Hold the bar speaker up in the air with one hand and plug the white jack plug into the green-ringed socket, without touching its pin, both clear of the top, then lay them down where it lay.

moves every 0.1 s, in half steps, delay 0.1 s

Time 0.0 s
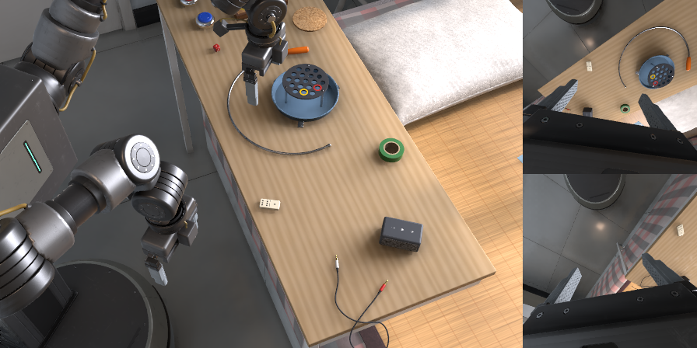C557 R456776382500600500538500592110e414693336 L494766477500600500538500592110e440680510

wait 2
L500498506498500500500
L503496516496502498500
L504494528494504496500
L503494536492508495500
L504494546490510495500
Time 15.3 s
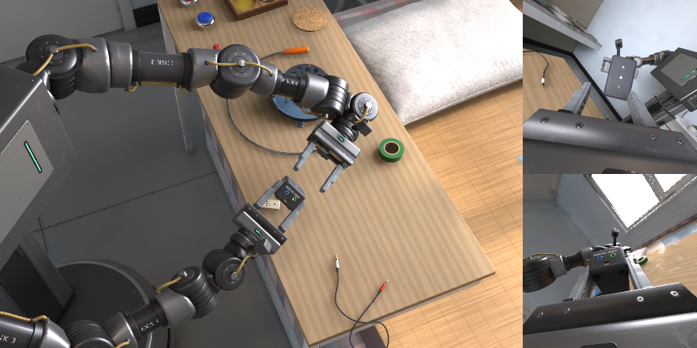C557 R509804434564482575573545448055e411810347 L518812446447506416423455545066e477776493

L534502473533494481500
L534502473533496481494
L534500473533496481500
L536500471533496481493
L536500475532496479500
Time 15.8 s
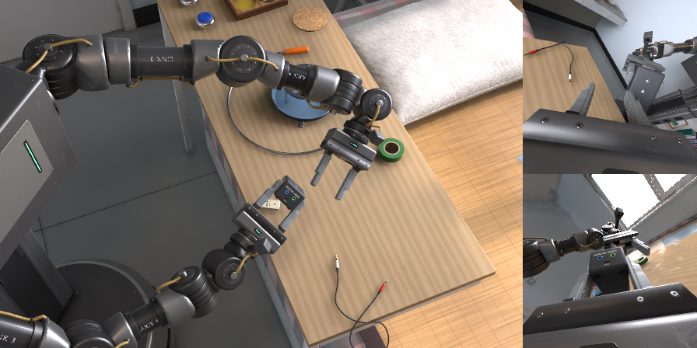C557 R509804434564482575573545448055e411810347 L528812437454542422414458529053e481763489

L536500475532496479494
L536500475533496481500
L536500475531496482494
L536500475531496482500
Re500500500 L534500475533496481496e503464430
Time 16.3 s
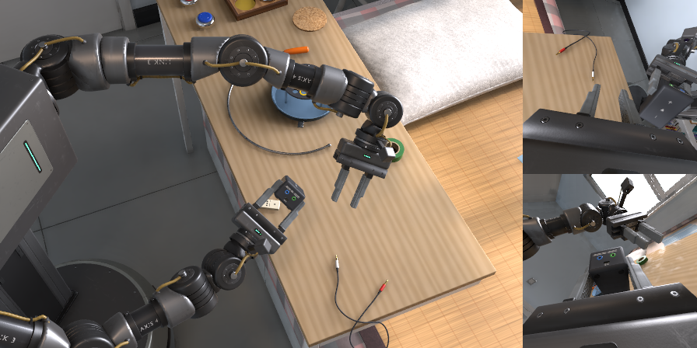C557 R509804434564482575573545448055e411810347 L538813431466570437406468515034e483751478

L528504472533496481500e497472412
L515512467533496481500e495486406
L499524462533496481500e494482424
L487534457535496481500e492470444
L481538457535498481500e493470456
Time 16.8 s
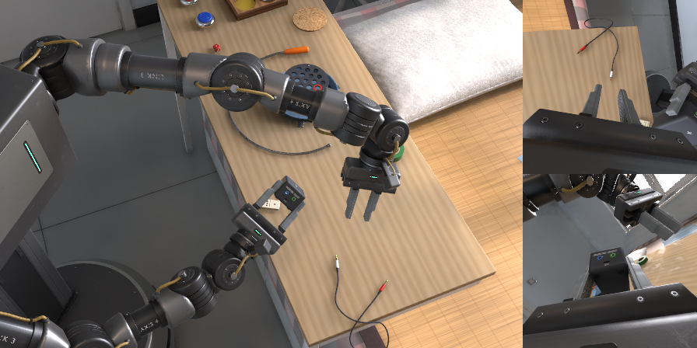C557 R509804434564482575573545448055e411810347 L543815423482589458402482503030e482745459

L480536455535498481500e490476455
L480536455533496481500e488496447
R500500498 L482536455531496482500e485514437
L483538459529496484500e483524433
L485542465525498486500e481532435
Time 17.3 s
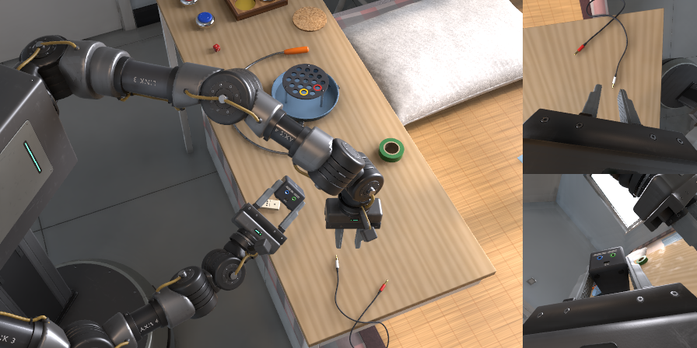C557 R509804434564482575573545448055e411810347 L539825411500599487400499497030e479742445

L488548477517498491500
L493552489510498495500
L498542496
L500530498
L500514502
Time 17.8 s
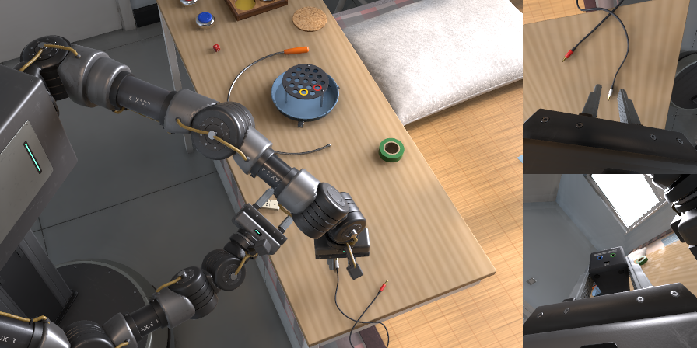C557 R509804434564482575573545448055e411810347 L536837406507600500400507496030e476751434

hold
hold
hold
hold
L498506498
L494512496500502500490
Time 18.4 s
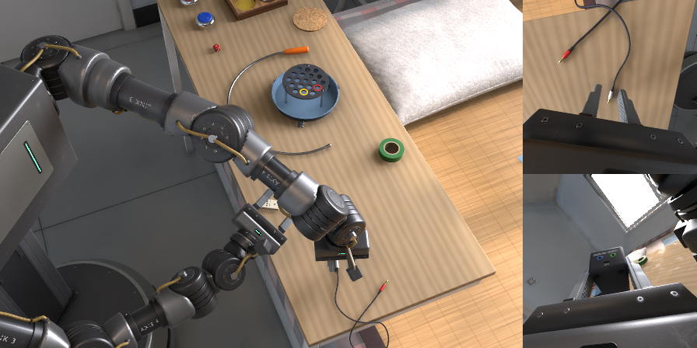C557 R509804434564482575573545448055e411810347 L536839406507600500400507496030e475753434

L492520497
L494522496500500500485
L496520498500500500500
L498512498
L498504500
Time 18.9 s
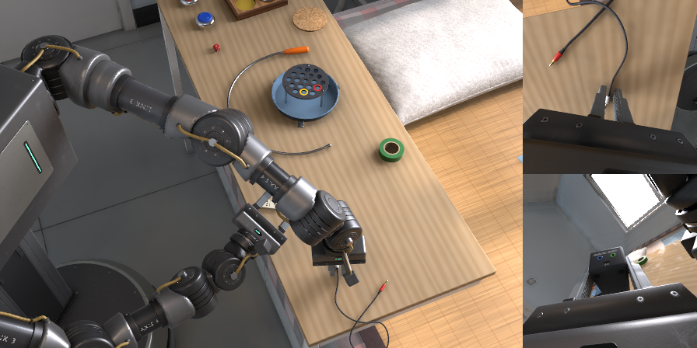C557 R509804434564482575573545448055e411810347 L535844405507600500400507497014e475756434

hold
L500500500
hold
hold
hold
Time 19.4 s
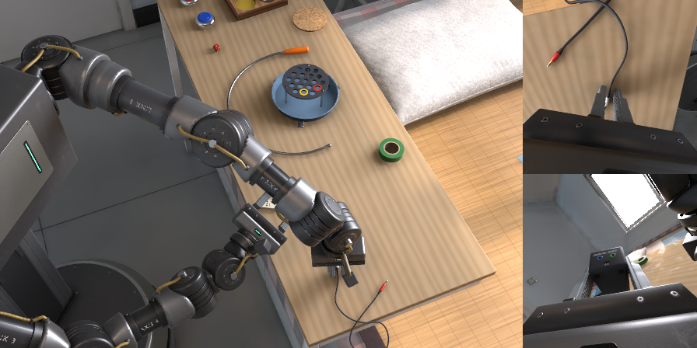C557 R509804434564482575573545448055e411810347 L535845405507600500400507497014e475756434

L498502500
L498504502
L498504502
L500504500
hold
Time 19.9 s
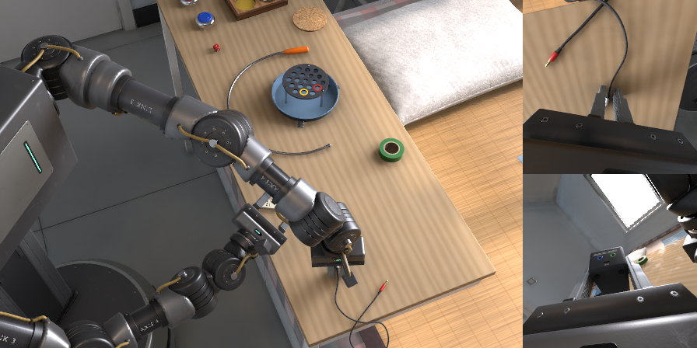C557 R509804434564482575573545448055e411810347 L535845405507600500400507497014e475756434

L500502500
L498502500
L498504500
hold
hold
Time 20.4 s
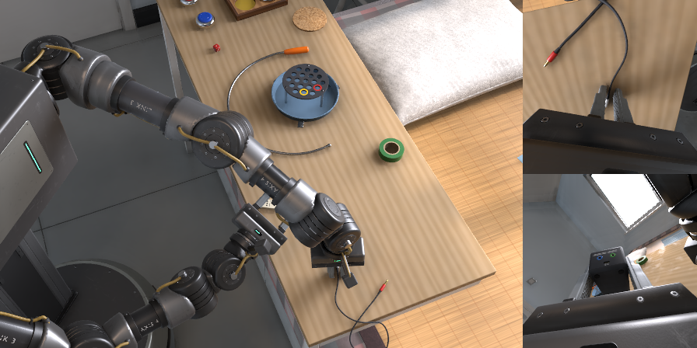C557 R509804434564482575573545448055e411810347 L535846405507600500400507497014e475757434

L500500500
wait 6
L500498500
hold
hold
hold
L500500500500500500486
hold
hold
hold
